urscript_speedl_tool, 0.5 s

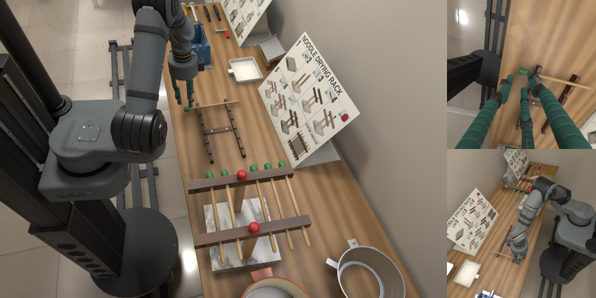R -116 823 806, 0 100 -2, 33 2 94, 38. Base. Camera 900, 3 82 58, 100 -3 0

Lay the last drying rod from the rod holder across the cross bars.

speedl(in_tool([0.005, 0.009, 0.044, -0.01, 0.00, -0.04]), a=5)
rq_move(179)
set_base([0.000, 0.000, 0.000])
